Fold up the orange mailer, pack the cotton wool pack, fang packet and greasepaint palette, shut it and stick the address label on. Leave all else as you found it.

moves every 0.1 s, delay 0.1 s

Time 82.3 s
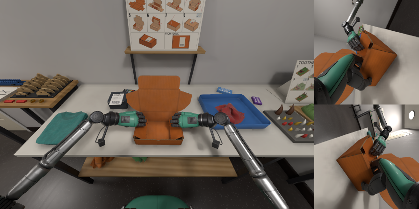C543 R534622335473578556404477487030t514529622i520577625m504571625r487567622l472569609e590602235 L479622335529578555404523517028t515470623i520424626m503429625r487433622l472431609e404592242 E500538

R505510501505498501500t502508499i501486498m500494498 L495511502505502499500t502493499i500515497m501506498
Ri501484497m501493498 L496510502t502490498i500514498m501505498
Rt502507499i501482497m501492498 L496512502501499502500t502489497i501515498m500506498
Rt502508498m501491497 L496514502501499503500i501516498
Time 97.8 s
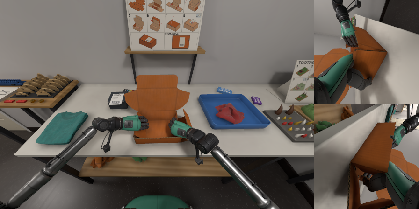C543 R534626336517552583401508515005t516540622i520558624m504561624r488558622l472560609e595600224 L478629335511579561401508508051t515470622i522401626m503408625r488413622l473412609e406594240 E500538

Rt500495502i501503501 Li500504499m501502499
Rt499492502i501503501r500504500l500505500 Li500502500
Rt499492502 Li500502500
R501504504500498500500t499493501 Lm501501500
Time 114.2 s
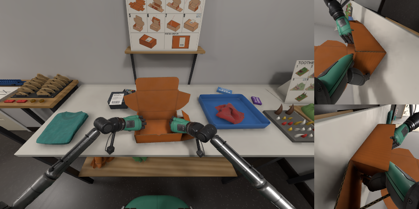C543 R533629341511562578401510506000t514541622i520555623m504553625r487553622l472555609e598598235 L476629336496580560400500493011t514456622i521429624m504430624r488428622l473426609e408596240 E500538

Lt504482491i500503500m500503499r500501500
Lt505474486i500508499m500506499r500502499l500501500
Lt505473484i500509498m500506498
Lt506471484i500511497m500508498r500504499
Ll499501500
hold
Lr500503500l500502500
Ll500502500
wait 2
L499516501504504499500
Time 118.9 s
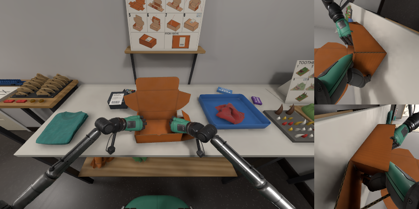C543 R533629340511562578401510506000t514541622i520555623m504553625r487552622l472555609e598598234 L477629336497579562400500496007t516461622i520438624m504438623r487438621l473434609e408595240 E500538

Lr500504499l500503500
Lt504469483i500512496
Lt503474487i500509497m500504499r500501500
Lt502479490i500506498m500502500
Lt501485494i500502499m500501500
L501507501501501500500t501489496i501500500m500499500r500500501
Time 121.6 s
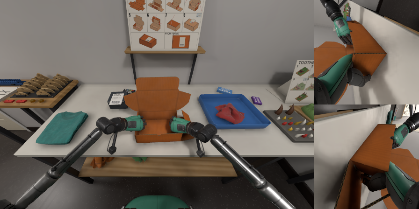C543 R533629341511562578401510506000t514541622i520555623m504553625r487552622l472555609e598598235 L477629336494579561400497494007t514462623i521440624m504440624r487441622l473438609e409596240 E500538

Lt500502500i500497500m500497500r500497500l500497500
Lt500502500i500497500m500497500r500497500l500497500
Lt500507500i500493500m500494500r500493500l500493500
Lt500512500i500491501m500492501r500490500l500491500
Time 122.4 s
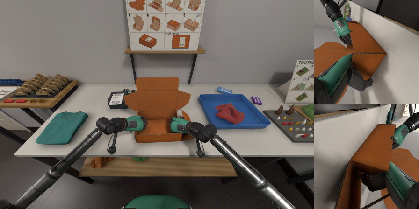C543 R533629340511562578401510506000t514541622i520555623m503553624r487552622l472555609e598598235 L477630336495579562400498495033t515478624i521429625m504429625r487428622l473427609e408596240 E500538

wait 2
R503506503t502508497i500498499m501497499r500499500
R504505503t500499500i500499500m500499500r500499500
Ri500501500m500501500r500501500l500501500
Rt500499500i500502500m500502500r500502500l500502500
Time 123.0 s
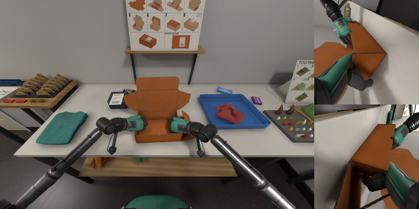C543 R534629340511562578401510506000t514539623i520555623m503554625r487553622l472555609e599597234 L478630336495579561400498495033t515478625i521429625m504429625r487428622l473426609e408596240 E500538

Rt500499500i500503500m500503500r500503500l500503500
R501505502t500498500i500504501m500503500r500503500l500504500
R501501502t501490500i500511501m500511500r501508499l500512500
R501495502499500500500t501493501i500505501m500506500r500508500l500507500
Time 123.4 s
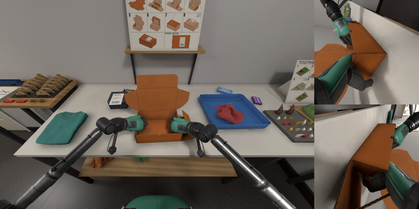C543 R534629340512562578401510507006t514537623i520559624m503557625r487556622l472559609e599598234 L478630336495579562400498495033t515478625i521429625m504429625r487428622l473426609e408596240 E500538

R500482503490500501500t501487501i500509501m500509500r500512500l500510500
R499470503480499501500t501488501i500506501m500507500r500509500l500507500
R499463501472499500500t500493501e494489546
R500460500468499500500t500499500r500503500
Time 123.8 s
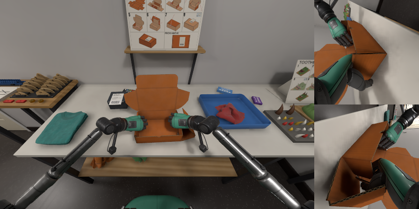C543 R534620340511576564401511504031t515522624i520569625m503568625r487569621l472571609e598594246 L477630336495579562400498495033t515478625i521429625m504429625r487428622l473426609e408596239 E500538

R503455496467499502500t500501500i500502500m501502500r500502500l500502500
R506452493468498505500r500502500
R512455492468498507500
R518461493469498508500
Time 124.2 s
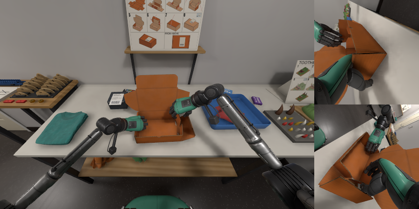C543 R535602336505597523400506497034t515522624i521571625m504571625r487571621l472573609e594586265 L477630336495579562400498495033t515478625i521429625m504429625r487428622l473426609e408596239 E500538

R531475497480498514500i500499500
R543490502491499520500
R545501503497500520500
R537504504499500516500
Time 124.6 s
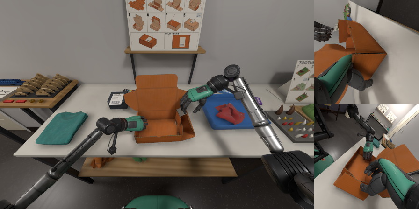C543 R549594334482598499402482495034t515522624i520571625m504571625r487572621l472573609e598584265 L478630336495579561400498495033t515478625i521429625m504429625r487428622l473426609e408596239 E500538

R520503503499500509500
hold
R499501501
hold
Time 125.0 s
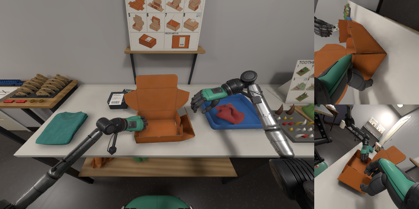C543 R556595335470595498405470495034t515522624i520570625m504571625r487572621l472573609e598585263 L477630336495579561400498495033t515478625i521429625m504429625r487428622l473426609e408596239 E500538

hold
L499503501
L498501501
L498499501
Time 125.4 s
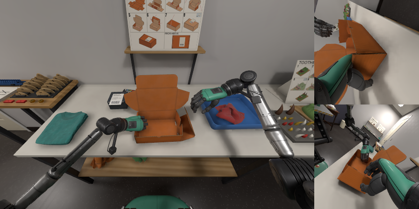C543 R556595335471596498405471495034t515522624i520570625m504571625r487572621l472573609e598584263 L477630336495579561400497495033t515478625i521429625m504429625r487428622l473426609e408596239 E500538

L499498500
hold
L500499500
hold
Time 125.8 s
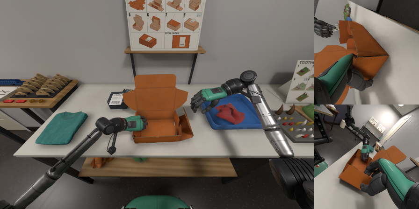C543 R556595335471596498404471495034t515522624i520570625m504571625r487572621l472573609e599584263 L477629335495578562400498495034t515478625i521428625m504429625r487428622l473426609e408596239 E500538

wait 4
Li500502500
Lt500500499
hold
hold
hold
L498500500t500502500m500502500r500502500l499501500
L495501500i500501500m500505500r500505500l499504500
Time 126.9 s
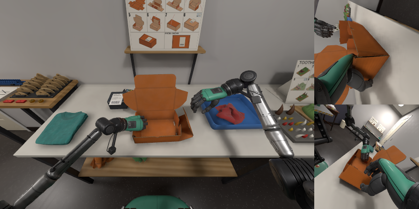C543 R556595335471596498404471495034t515522624i520570625m504571625r487572621l472573609e599584263 L477629336495578562400498495034t515478624i521429625m504429625r487428622l473427609e408595239 E500538

L494501500t500501501
L495501500t500501501m500505500r500505500l500505500
L497501500m499500500r500504500l500505500
Lt501484497i500509498m500503499
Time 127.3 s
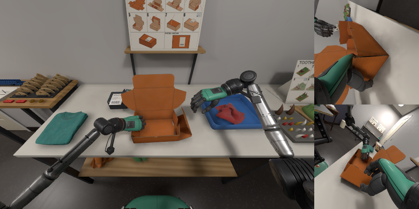C543 R556595335471596498404471495034t515522624i520570625m504571625r487572621l472573609e599584263 L475629336495578562400498495033t515480625i521429626m504434625r487434622l472431609e407595238 E500538

Lt502473492i500514496m500506497
Lt502479494i500512497m500505498
Lt501488496i499509498m500503499
Lt502487496i499510497m500504499
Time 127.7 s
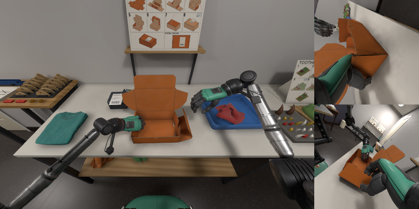C543 R556595335471596498404471495034t515522624i520570625m504571625r487572621l472573609e599584263 L475630336495578562400498495015t515467622i521436624m504437624r487436622l472434609e407595238 E500538

Lt503482493i499512496m501506498
hold
Lt504478492i500516495m500510497r500505500l500505500
Lr500506500
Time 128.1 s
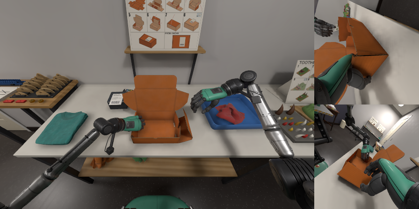C543 R556595335471596498404471495034t515522624i520570625m504571625r487572621l472573609e599584263 L475630336495578562400497495012t515465622i521438624m505438624r487436622l472435609e407595238 E500538

Li499516495m500510497l500505500
Lt504478491i499514495m501510497r501505498l500504500
Lt505474488i499515494m501511496r501506497
L500499500t506470485i499517493r501506497
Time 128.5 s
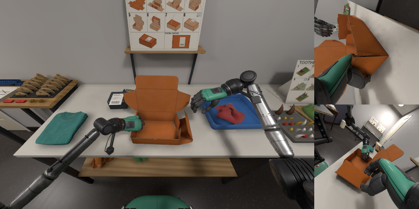C543 R556595335471596498404471495034t515522624i520570625m504571625r487572621l472573609e599584263 L475630336495578562400497495005t514463622i521443623m504442624r488441622l472441610e407595238 E500538

R497500499501501499500t500501500m500499500r500499500 Lt506471485i499515493m500510495r500505498
R483501497508503493500t500504500i500498500 L500500499t505475489i499514495m500511496r500503499l501502500
R467502495516506487500t500501500i501500500 L500501499t504480492i499512496m500510497r500502499l500503500
R457502493520508484500t500505499i500497499 L500501499t504482493i498510496m500509496
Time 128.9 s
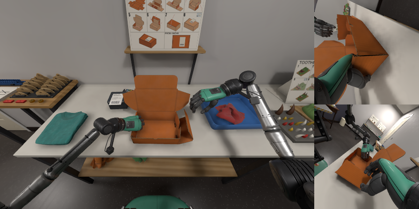C543 R551596334478597507402478496031t515524624i520570625m504570625r487571621l472573609e599587260 L475630335495578562400497495004t514463622i522444624m504443624r488442621l472442610e406595238 E500538

R455502492521508484500t500499500i500501500 Lt504484494i499509496m500508496l500502499
R457506493522508484500 Lt504485495i499508497m501507497r500501500
R463512494523508485500t500495501i500504501m500502501r500502500l500502500 Lt504486495i500507497r500500501
R477525495523506489500 Lm501506497
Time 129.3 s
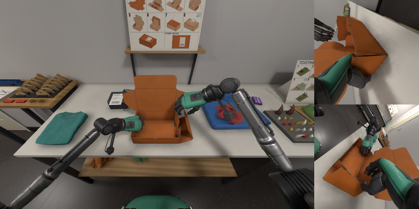C543 R534598333505592538400503506031t515524624i521570625m504570625r487571621l472573609e598591255 L475630336495578562400497495005t515464623i521444624m504444625r488443621l472444609e407595238 E500538

R491536496522504492500 Lt504486496i500506498r500501500
R502542496522503494500 Lt503487496r500502499
R506543496522502496500
R506542497519501498500 Lt503487496i499506498
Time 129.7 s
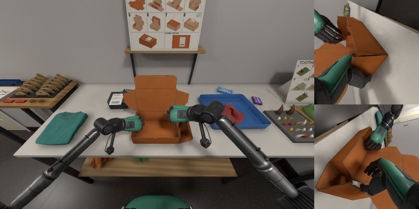C543 R532612333518574564402511515036t515522625i521572626m504572626r487573621l472575609e600595238 L475630336495578562400497495006t515465623i521444624m505443625r487443621l472444609e407595238 E500538

R504539498516500499500
R502532498509500499500
R500523499
R500513501
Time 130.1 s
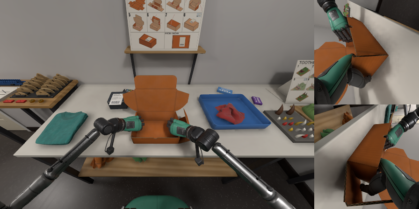C543 R533626333520561577402510518036t515521625i521572626m504572626r487573621l472575609e600597228 L475630336495578562400497495006t515465623i520444624m505444625r487443621l472444609e407595238 E500538

R500506503
R500504504
R500504505
Lt503488496i500505498r500501500l501500500
